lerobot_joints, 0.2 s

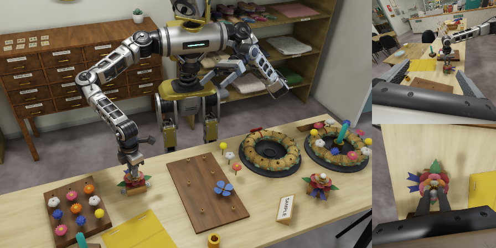R joints 66 57 -78 86 78 -81 95, 473 -344 95, 0 0 -100, 92 40 0, 19. L joints 44 27 -31 138 -124 69 -7, 387 -12 391, 47 -83 -29, -86 -36 -37, 110. Torso joints 466. Base. Camera 1310 -348 975, -76 19 -62, 24 97 0
{"right_j1.pos": 66.3, "right_j2.pos": 57.1, "right_j3.pos": -78.0, "right_j4.pos": 86.0, "right_j5.pos": 77.8, "right_j6.pos": -81.2, "right_j7.pos": 94.7, "right_grip.pos": 17, "left_j1.pos": 43.6, "left_j2.pos": 27.1, "left_j3.pos": -31.2, "left_j4.pos": 137.6, "left_j5.pos": -124.4, "left_j6.pos": 69.3, "left_j7.pos": -6.8, "left_grip.pos": 100, "t1.pos": 466.5, "forward.pos": 0.0, "left.pos": 0.0, "turn_left.pos": 0.0}

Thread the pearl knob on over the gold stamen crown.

{"right_j1.pos": 64.7, "right_j2.pos": 56.5, "right_j3.pos": -75.8, "right_j4.pos": 85.7, "right_j5.pos": 76.6, "right_j6.pos": -82.5, "right_j7.pos": 121.6, "right_grip.pos": 13, "left_j1.pos": 43.6, "left_j2.pos": 27.1, "left_j3.pos": -31.3, "left_j4.pos": 137.5, "left_j5.pos": -124.5, "left_j6.pos": 69.3, "left_j7.pos": -6.9, "left_grip.pos": 100, "t1.pos": 466.5, "forward.pos": 0.1, "left.pos": 0.0, "turn_left.pos": 0.0}
